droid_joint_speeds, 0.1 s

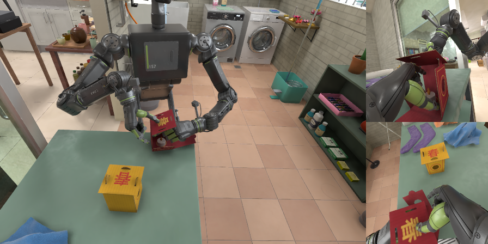R joints 44 41 -37 128 49 -92 118, 456 -108 108, 13 73 -67, 72 -53 -44, 51, tips 15 1 124, 15 92 125, 6 43 74, -10 40 66, -21 39 60. L joints 31 27 -46 96 112 -38 -42, 427 -64 48, -16 -80 -58, -47 58 -67, 59, tips 17 3 125, 15 -100 125, 6 -44 74, -10 -40 66, -21 -39 60. Torso joints 333. Base. Camera 1010 -164 619, -73 24 -64, 26 96 6

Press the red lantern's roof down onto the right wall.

[0.00, 0.00, 0.00, 0.00, 0.00, 0.00, 0.00, 0.47, 0.000, 0.000, 0.000, 0.000, 0.000, 0.000, 0.000, 0.000, 0.000, 0.000, 0.000, 0.000, 0.000, 0.000, 0.000, 0.00, 0.00, 0.00, 0.00, 0.00, 0.00, 0.00, 0.29, 0.000, 0.000, 0.000, 0.000, 0.000, 0.000, 0.000, 0.000, 0.000, 0.000, 0.000, 0.000, 0.000, 0.000, 0.000, 0.000, 0.000, 0.000, 0.00]
